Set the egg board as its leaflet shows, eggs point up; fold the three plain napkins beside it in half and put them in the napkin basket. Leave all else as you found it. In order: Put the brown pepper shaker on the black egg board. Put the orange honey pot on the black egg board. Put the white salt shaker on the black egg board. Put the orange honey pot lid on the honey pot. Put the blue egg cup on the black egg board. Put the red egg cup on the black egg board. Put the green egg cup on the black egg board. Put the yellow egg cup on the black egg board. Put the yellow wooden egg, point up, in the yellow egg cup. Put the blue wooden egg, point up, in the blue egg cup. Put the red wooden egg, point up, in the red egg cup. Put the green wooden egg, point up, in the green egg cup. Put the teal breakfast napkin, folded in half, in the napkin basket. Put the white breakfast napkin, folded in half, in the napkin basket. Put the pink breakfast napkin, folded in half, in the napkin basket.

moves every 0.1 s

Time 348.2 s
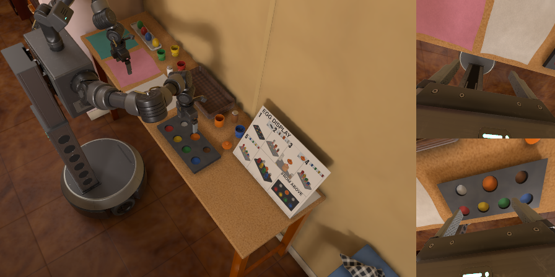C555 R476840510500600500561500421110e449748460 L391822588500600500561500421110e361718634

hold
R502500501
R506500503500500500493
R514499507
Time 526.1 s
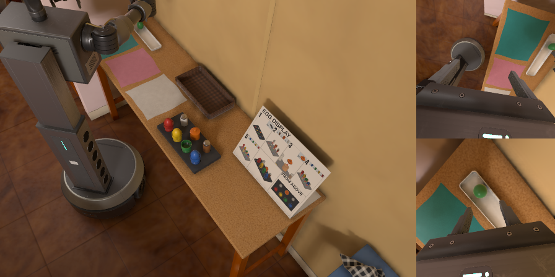C555 R394847718497594533600500510060e418767643 L316785653500600500583500556110e261685649

R491524522
R496528514
R500525509
R501521505e455514501
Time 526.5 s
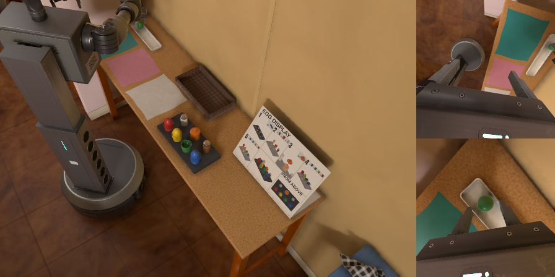C555 R390857726496594533600500510060e398773645 L317786653500600500583500556110e261685649

R500512505e466510499
R499506505e484507498
R500504502
hold
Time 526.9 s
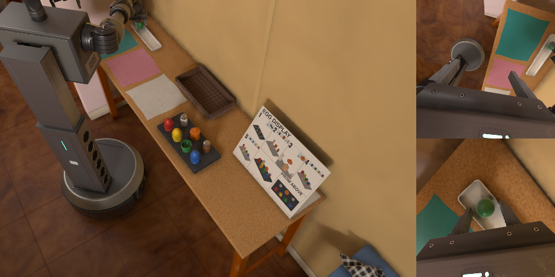C555 R390862728497594534600500510060e389776645 L316786653500600500583500556110e261685649

hold
hold
hold
hold
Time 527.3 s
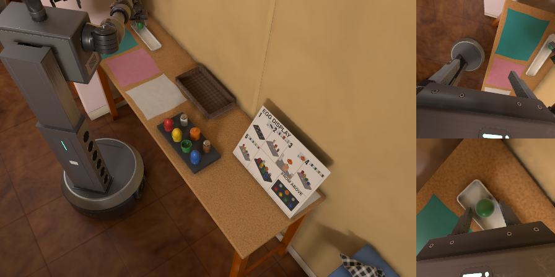C555 R390863728497594534600500510060e389777645 L317786653500600500583500556110e261685649

hold
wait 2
R500500500500500500497
R499500500500500500496e505497501
R498500500500500500497e505497501
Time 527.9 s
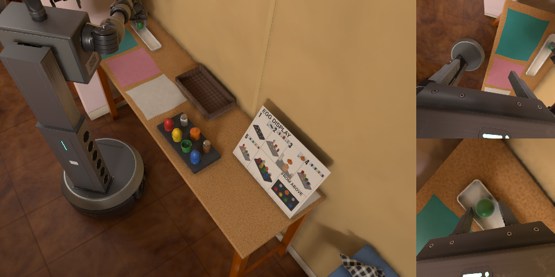C555 R390863728497594534600500510056e390776645 L316785653500600500583500556110e261685649

R500499500e503499499
R501499500500500500497e501500500
hold
R500500499500500500497
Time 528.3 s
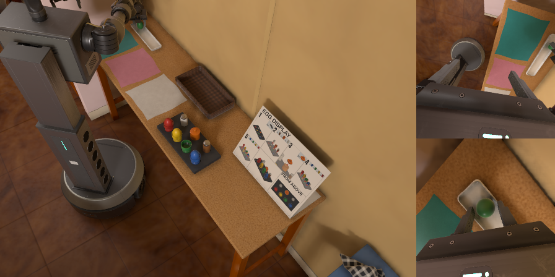C555 R390863728497594534600500510051e391776645 L317786653500600500583500556110e260685648

hold
R500500500500500500497
hold
R499500500500500500497
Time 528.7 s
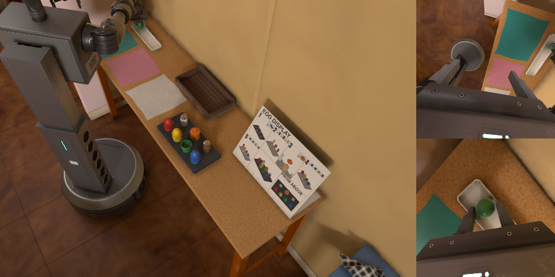C555 R390863728497594534600500510045e391776645 L317785653500600500583500556110e260685648

R500499500
R500499500500500500497
hold
R500500500500500500497
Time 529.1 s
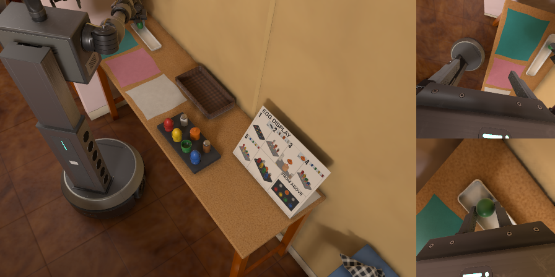C555 R390863728497594534600500510039e391776645 L317786653500600500583500556110e260685648

hold
hold
hold
hold
R501496499e503497500
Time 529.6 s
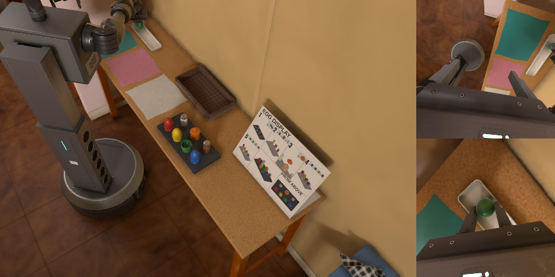C555 R390862728497594534600500510038e391776645 L317786653500600500583500556110e260685648

R501493497e511494501
R501486495e530489501
R501477493e544485499
R505468490
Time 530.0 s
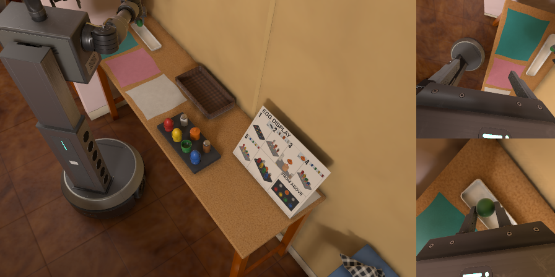C555 R390855726497594534600500510038e402772645 L316786653500600500583500556110e261685649

R507468483
R513475474
R519484465
R525492458
